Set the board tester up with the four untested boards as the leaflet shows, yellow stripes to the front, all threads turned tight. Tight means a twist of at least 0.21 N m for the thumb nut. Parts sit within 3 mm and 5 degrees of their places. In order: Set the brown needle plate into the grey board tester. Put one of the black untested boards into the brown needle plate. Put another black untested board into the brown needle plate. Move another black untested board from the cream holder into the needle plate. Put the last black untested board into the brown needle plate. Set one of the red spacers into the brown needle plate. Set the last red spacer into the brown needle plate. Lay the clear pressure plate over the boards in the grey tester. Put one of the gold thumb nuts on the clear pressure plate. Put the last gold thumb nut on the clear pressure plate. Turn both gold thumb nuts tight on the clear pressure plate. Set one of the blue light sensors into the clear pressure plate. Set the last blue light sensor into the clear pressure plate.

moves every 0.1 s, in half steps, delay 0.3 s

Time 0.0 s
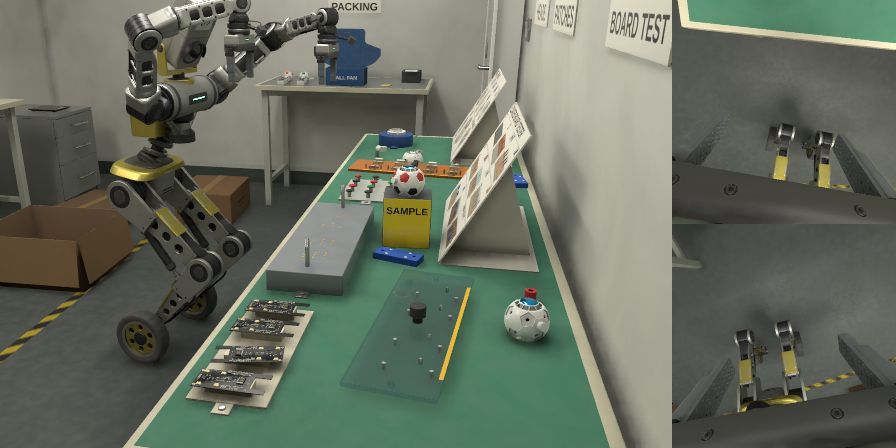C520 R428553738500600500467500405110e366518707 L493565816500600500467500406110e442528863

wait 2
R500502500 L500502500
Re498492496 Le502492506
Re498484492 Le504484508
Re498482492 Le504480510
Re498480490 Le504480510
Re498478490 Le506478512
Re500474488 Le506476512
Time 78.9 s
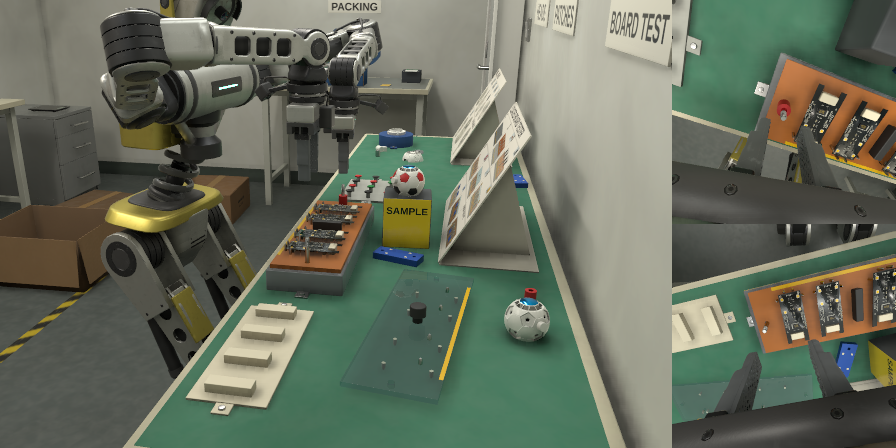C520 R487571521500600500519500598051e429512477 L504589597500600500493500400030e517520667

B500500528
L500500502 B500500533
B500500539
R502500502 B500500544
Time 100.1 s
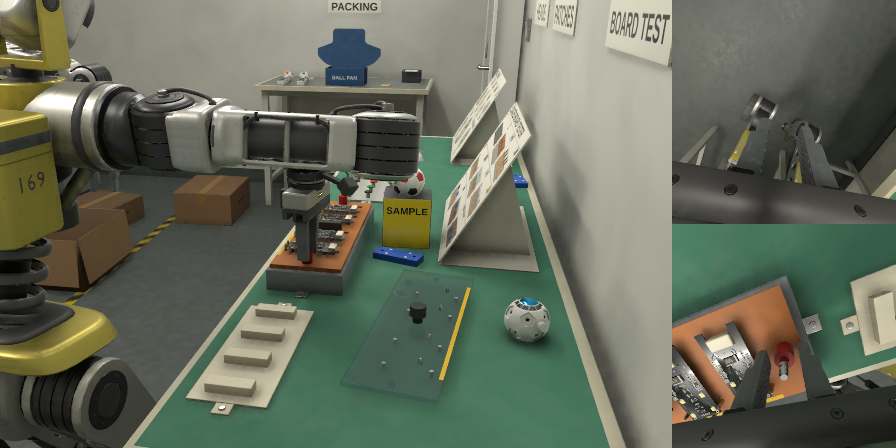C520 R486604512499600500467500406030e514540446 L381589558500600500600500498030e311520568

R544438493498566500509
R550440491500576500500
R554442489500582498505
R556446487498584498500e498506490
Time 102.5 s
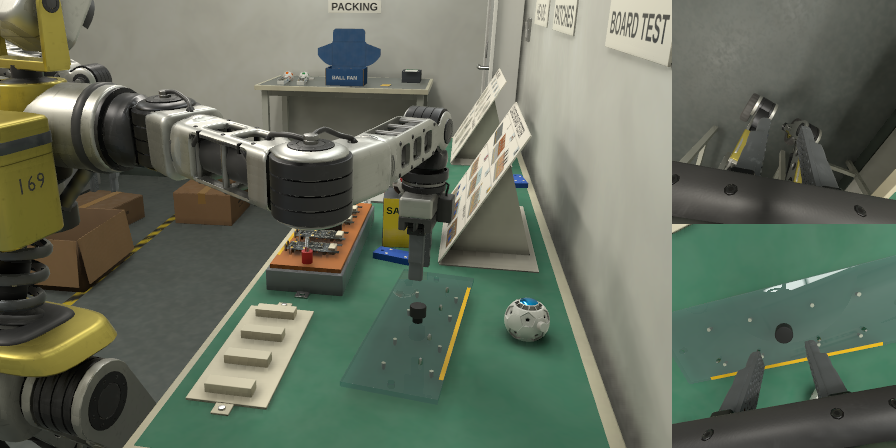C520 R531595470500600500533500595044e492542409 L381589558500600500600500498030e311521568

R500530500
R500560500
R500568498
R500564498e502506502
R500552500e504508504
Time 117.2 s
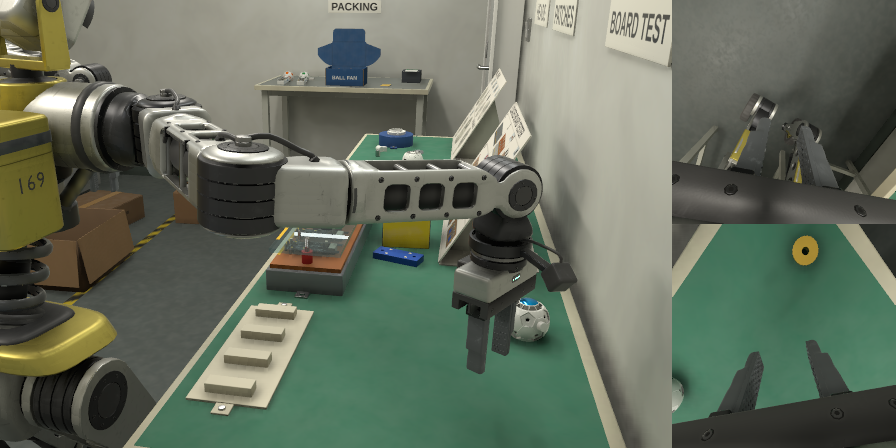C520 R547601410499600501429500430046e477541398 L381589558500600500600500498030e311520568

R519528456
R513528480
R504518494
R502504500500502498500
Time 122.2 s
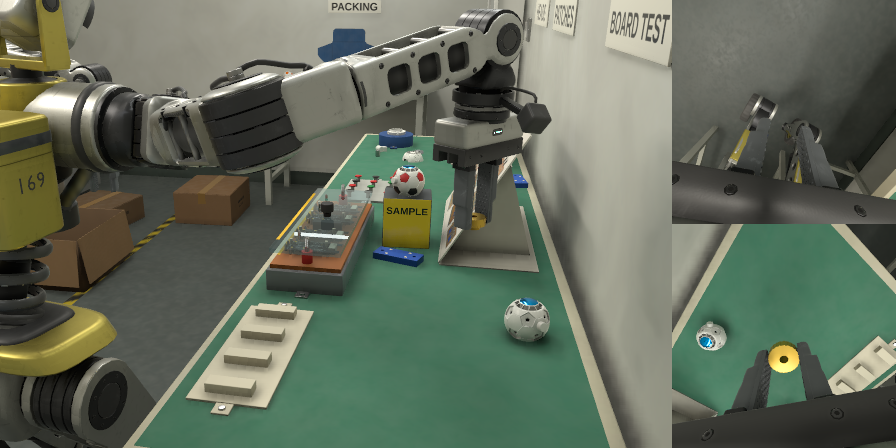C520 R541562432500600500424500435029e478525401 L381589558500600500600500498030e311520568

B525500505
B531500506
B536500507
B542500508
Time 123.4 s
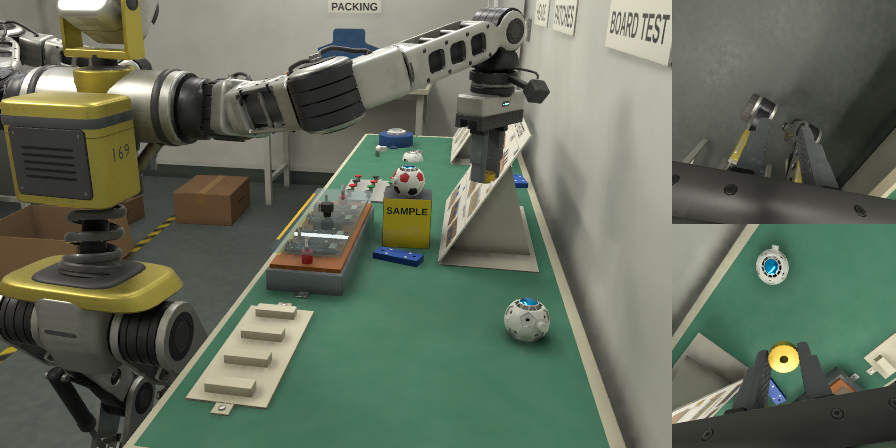C520 R559562493500600500429500430029e499525457 L391589607500600500600500505030e320520612

B571501513
B572501514
B572501514
R500500500 B571501514
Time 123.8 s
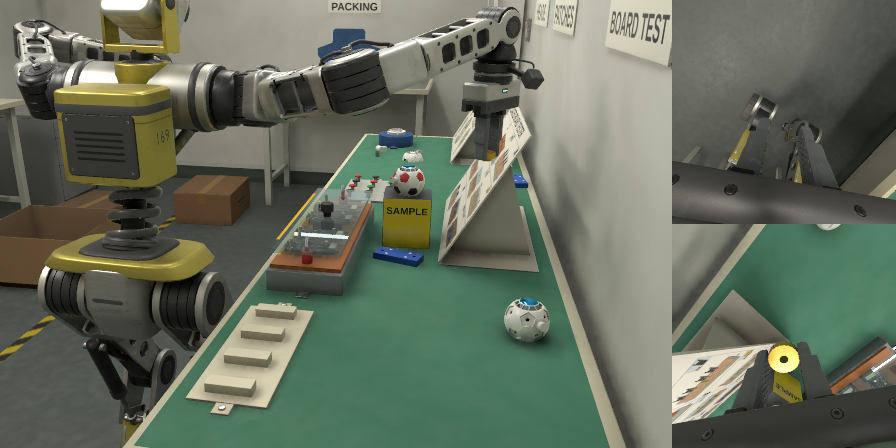C520 R566562524500600500431500428029e506525482 L395589633500600500600500509030e323520632

B569501513
B568501513
B566501512
B564500512
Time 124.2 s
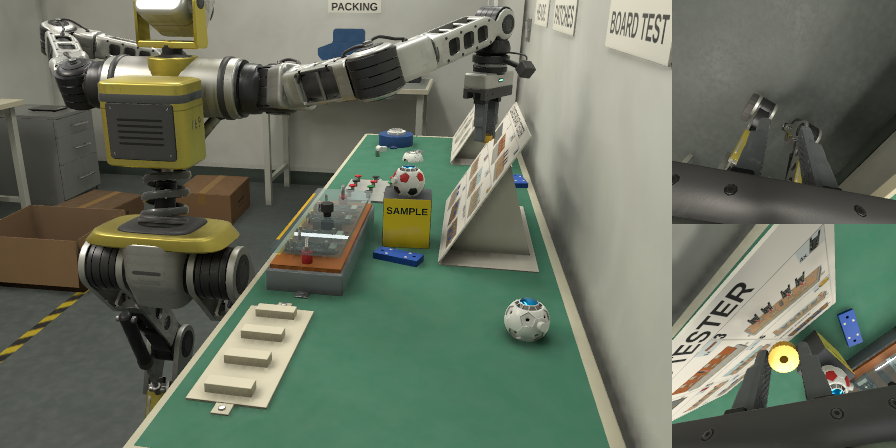C520 R574562563500600500434500425029e516525518 L398589664500600500599500513030e326520660

B561500512
B557501511
B552501510
B548500509
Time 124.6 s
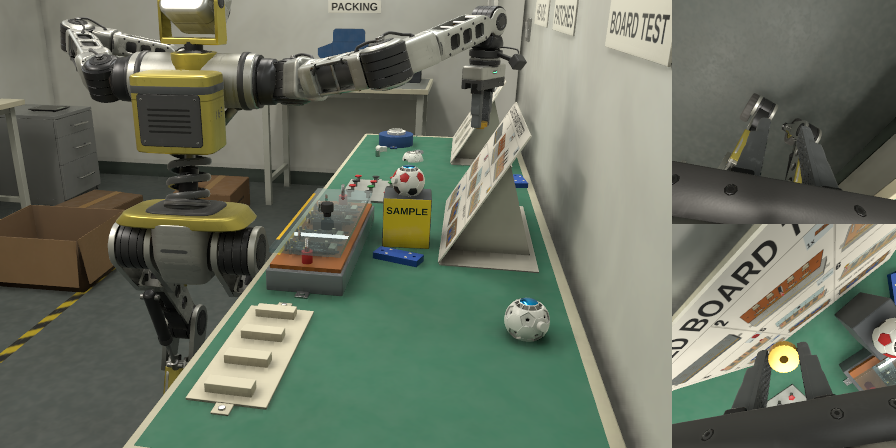C520 R579562597500600500437500422029e523525551 L399589692500600500599500517030e328520685

B543500508
B538500507
B532500506
B527500505
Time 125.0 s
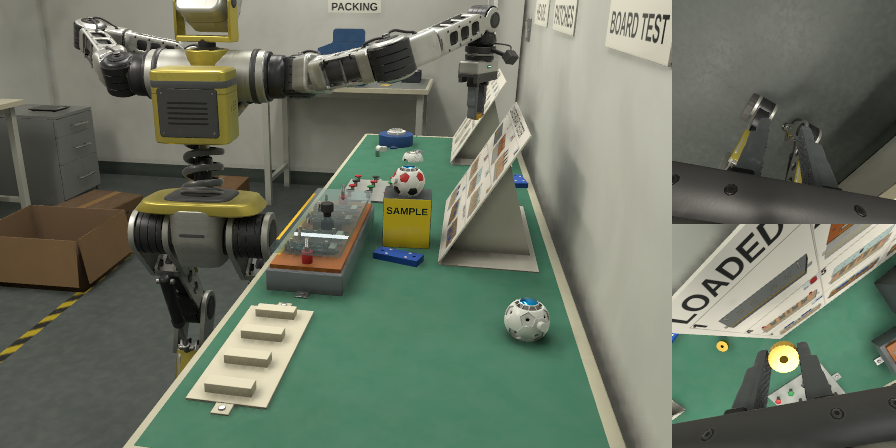C520 R582562625500600500440500420029e528525578 L400589714500600500598500520030e329520706

B521500504
B514500503
B508500502
B502500499
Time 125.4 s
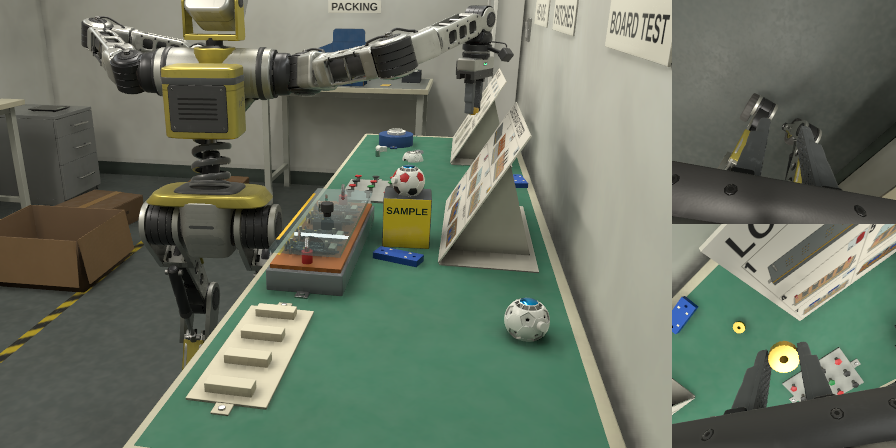C520 R584562641500600500441500419029e531525595 L400589727500600500598500522030e329520719

B500500494
B500500488
B500500481
B500500474
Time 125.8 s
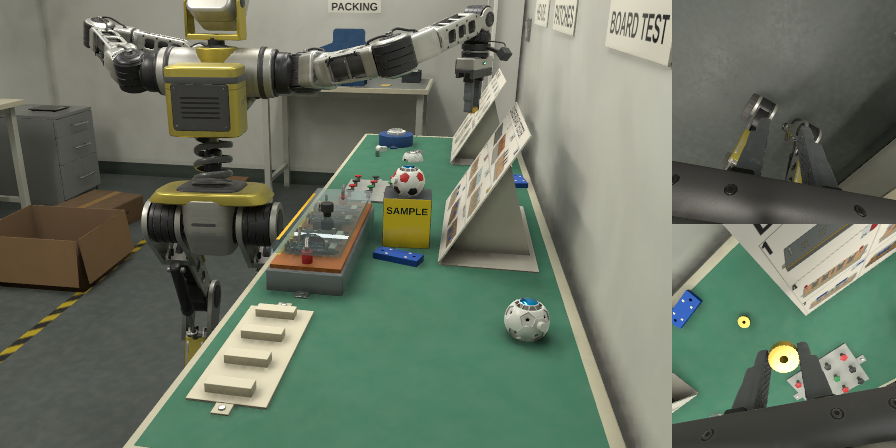C520 R584562644500600500441500419029e531525599 L400589730500600500598500522030e329520723

R500500498 B500500467
R500500498 B500500460
R500500498 L502500500 B500500454
B500500449
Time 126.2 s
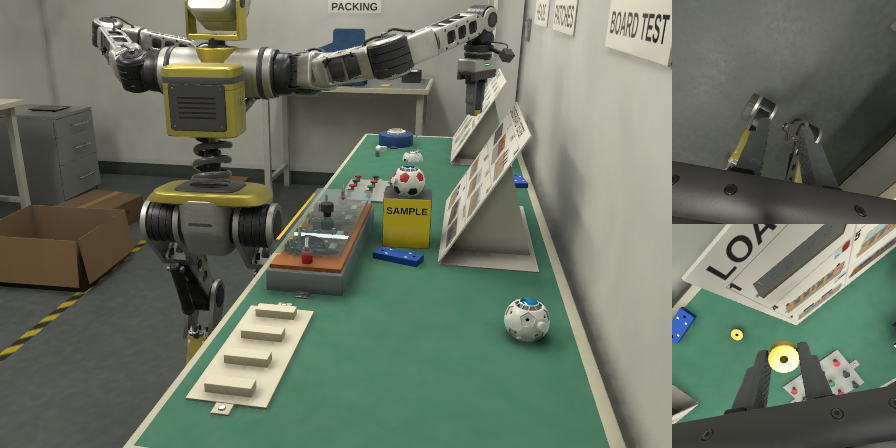C520 R584562633500600500436500423029e528525593 L406589731500600500599500515030e334520728

B500500443
B500500438
B500500434
R500500498 B500500430
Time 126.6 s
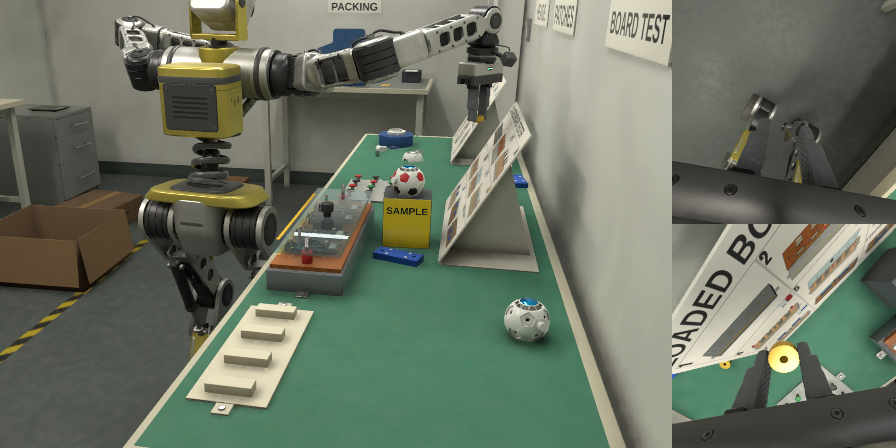C520 R580562610500600500425500434029e520525579 L419589733500600500600500500030e346520739

B500501426
B500501423
L500500500 B500500421
B500500420
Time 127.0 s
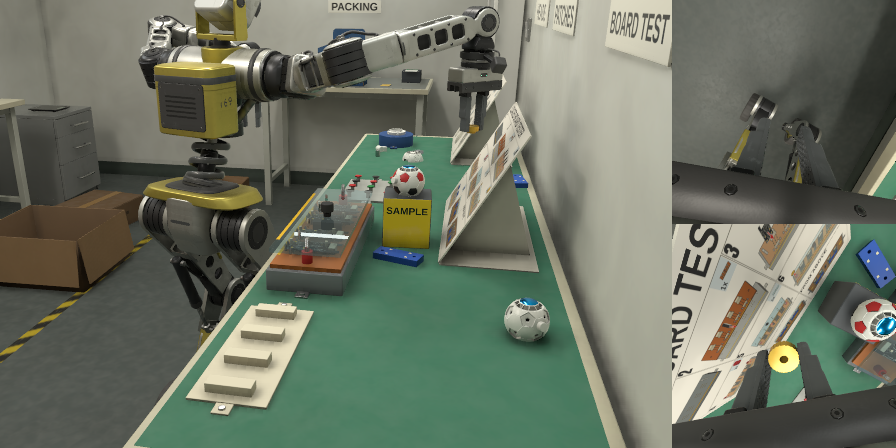C520 R569562578500600500413500451029e505525561 L437589732500600500598500479030e367520753

R500500500 B500500418
B500500418
B500500418
B500500419
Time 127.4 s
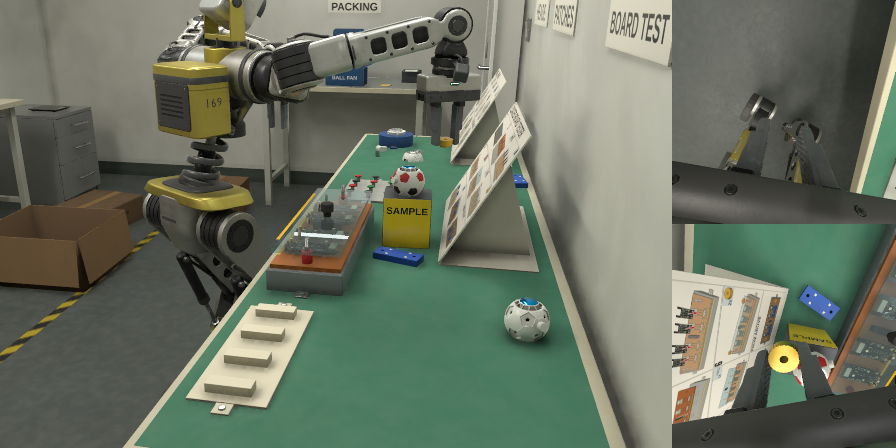C520 R548562544500600500404500473029e482525544 L458589726500600500590500456030e395520764

B500500420
B500500422
B500500424
B500500428
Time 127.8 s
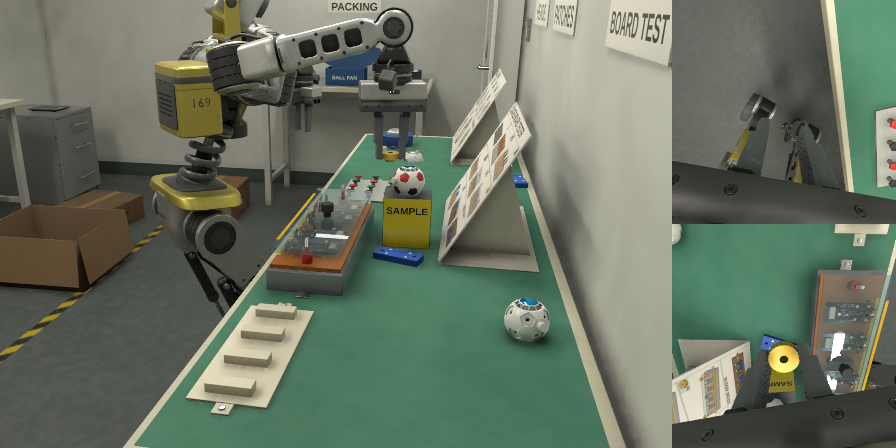C520 R515562513500600500400500502029e447525531 L479589713500600500574500433030e433520767

B500500432
B500500436
B501500440
B500500445
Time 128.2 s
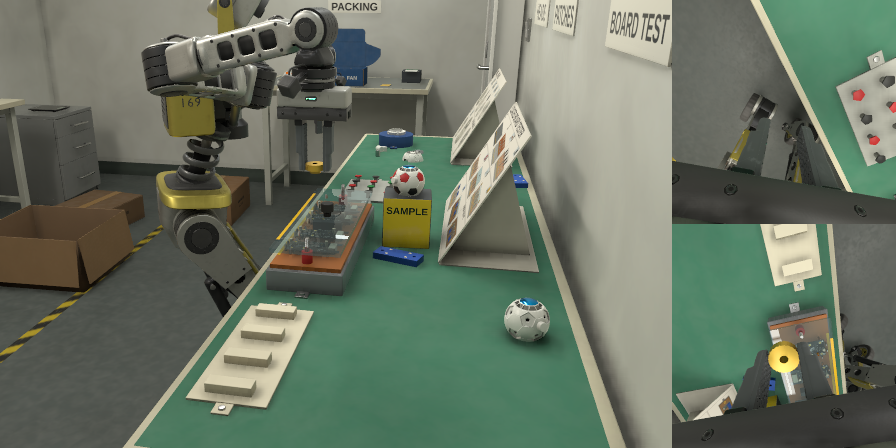C520 R486562498500600500402500522029e427525529 L492589701500600500559500419030e454520764

B500500451
B500500458
R502500500 B500500464
L500500502 B500500470
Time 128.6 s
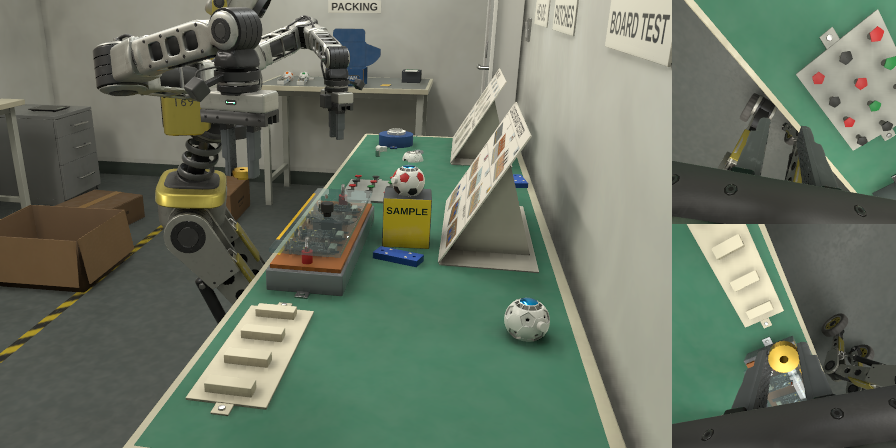C520 R459562489500600500408500539029e405525531 L501589688500600500543500410030e476520756

B500500477
R502498502 B500500484
B500500491
R502500500
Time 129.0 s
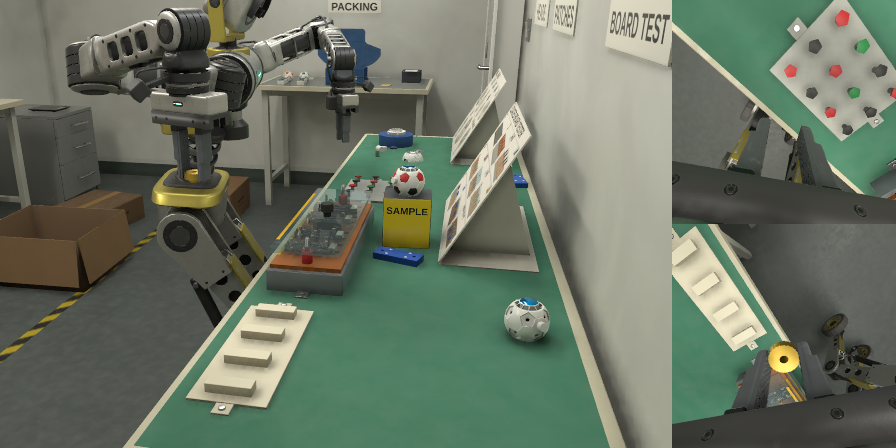C520 R442562486500600500412500548029e392525533 L505589679500600500534500406030e488520749

hold
hold
hold
R524512511500482500500
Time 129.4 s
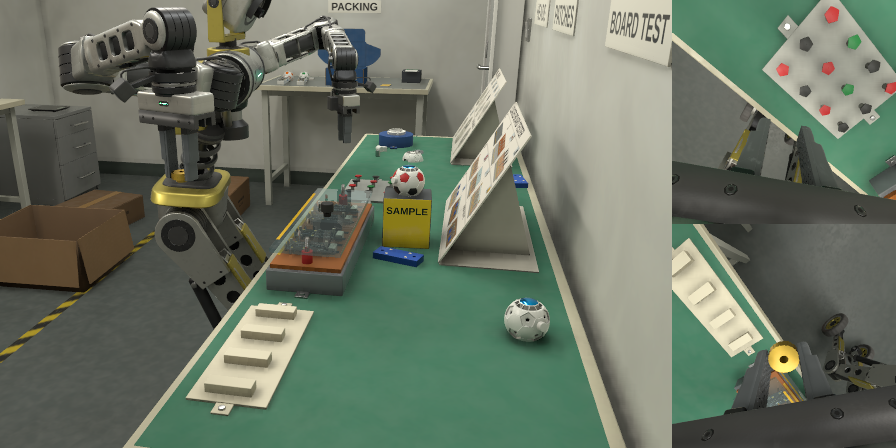C520 R439562486500600500414500550029e389525534 L505589678500600500531500405030e492520747

R553528523500464500500
R577542534500448500500
R587548542500438500500
R589548542500436500500
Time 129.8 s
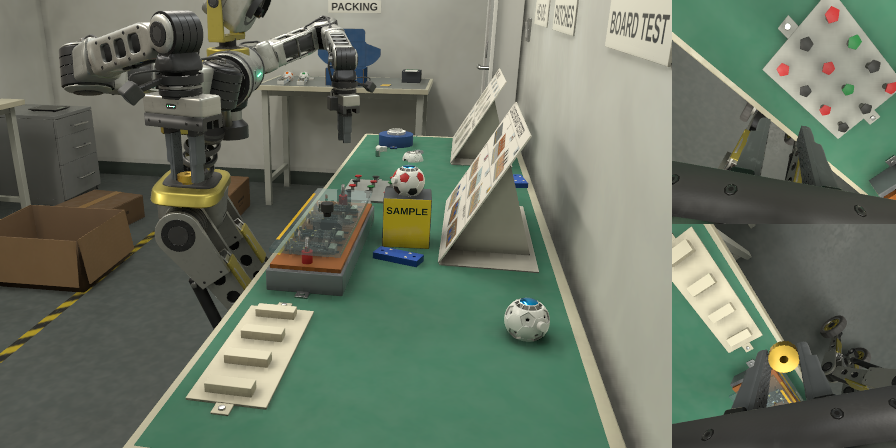C520 R443564488500600500409500542029e389526534 L505589678500600500532500405030e492520747

R587546540500440498500e545522467
R591548542500436498500
R597552545500432500500
R591554542500436500500
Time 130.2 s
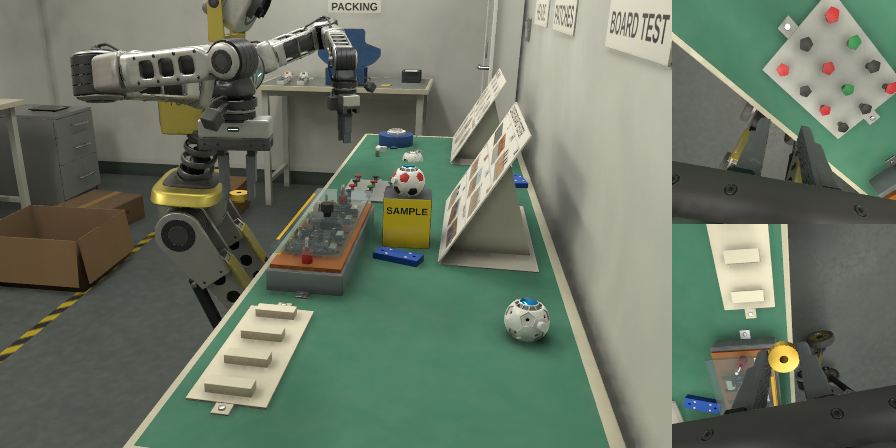C520 R462575496500600500400500497029e396528528 L505589678500600500532500405030e492520747

R577550536502446500500
R553542525500462500500
R534530515500476498500
R516516506
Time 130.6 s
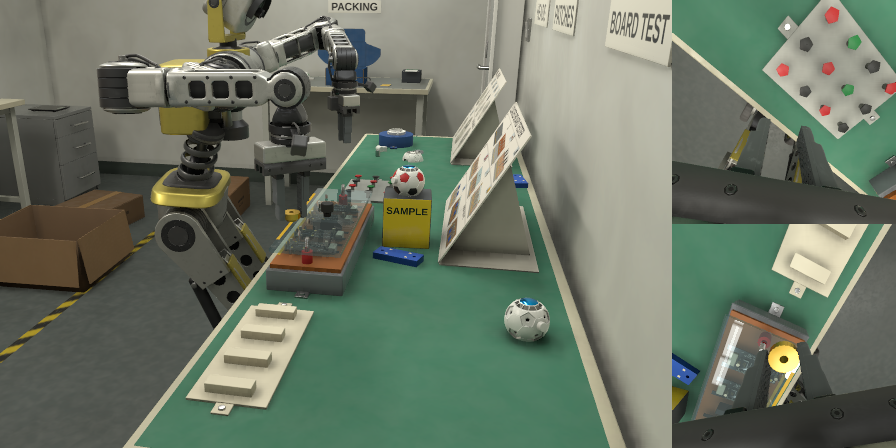C520 R482586506500600500413500450029e410532521 L506589678500600500532500405030e492520747

R504504500500498500500
hold
hold
hold
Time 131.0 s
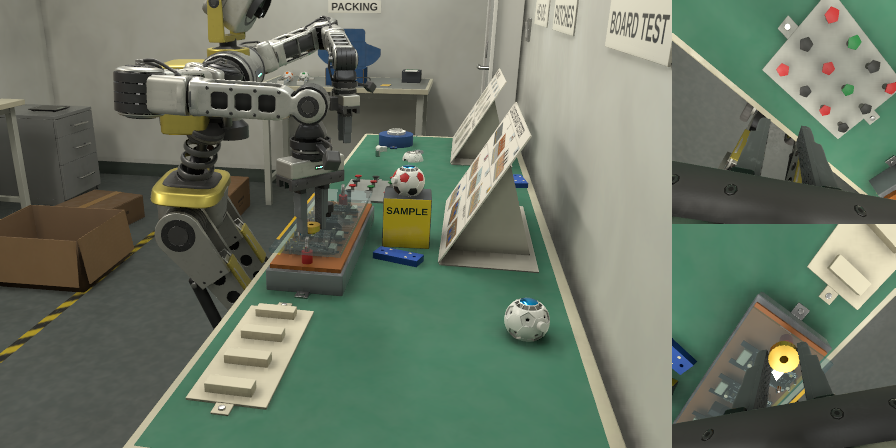C520 R488592509500600500422500438029e417533518 L505589678500600500532500405030e492520747

R498500500
R496502502
R496504506
R496506508
R494506506
R494506506
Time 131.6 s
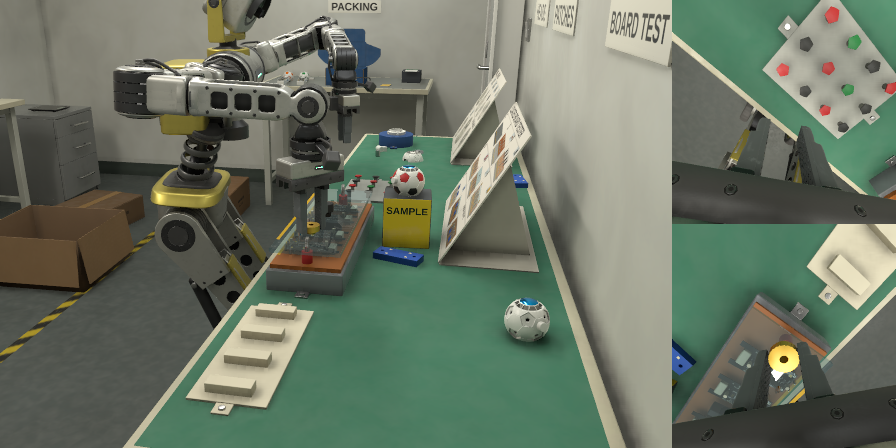C520 R488592509500600500422500438029e417533518 L505589678500600500532500405030e492520747

R494506506
R496506506
R496506506
R498508502
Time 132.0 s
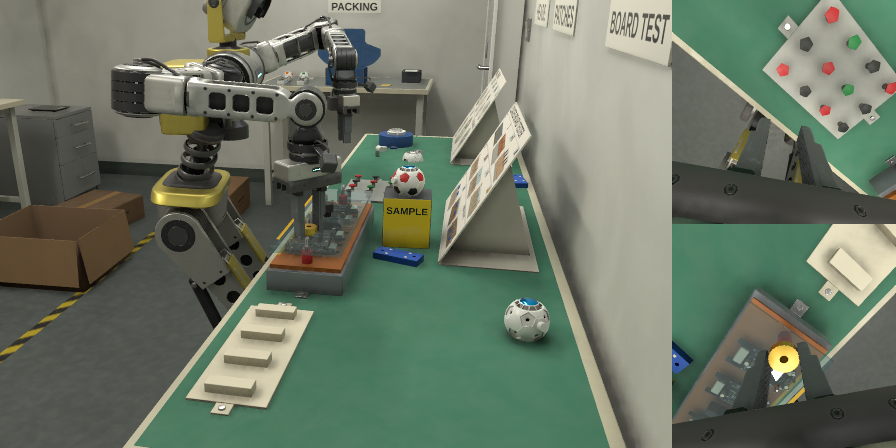C520 R487593511500600500422500438029e415533519 L505589678500600500532500405030e492520747

R500508500
R500508500
R500510500
R500510500
